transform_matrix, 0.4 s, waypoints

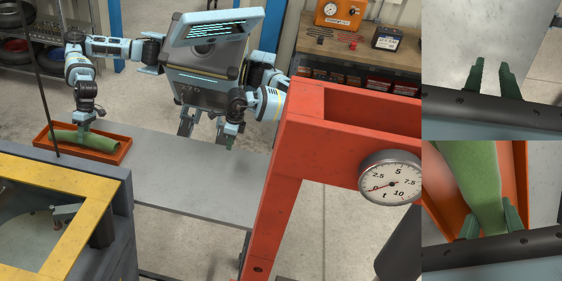R 509 -382 39, 39 1 -92, 92 3 39, 34. L 425 210 124, 0 -1 -100, -100 1 0, 26. Base. Camera 1513 352 1072, -74 -15 -65, -26 96 8
right matrix: -0.036 0.921 0.389 0.509 0.999 0.033 0.014 -0.382 0.000 0.389 -0.921 0.039; gripper: 0.034
left matrix: -0.009 -1.000 -0.003 0.425 -1.000 0.009 -0.006 0.210 0.006 0.003 -1.000 0.124; gripper: 0.026
base: 0.000 0.000 0.000

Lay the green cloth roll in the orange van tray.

right matrix: -0.037 0.999 0.016 0.498 0.999 0.037 0.001 -0.382 0.000 0.016 -1.000 0.034; gripper: 0.024
left matrix: 0.004 -1.000 -0.001 0.424 -1.000 -0.004 -0.001 0.210 0.001 0.001 -1.000 0.124
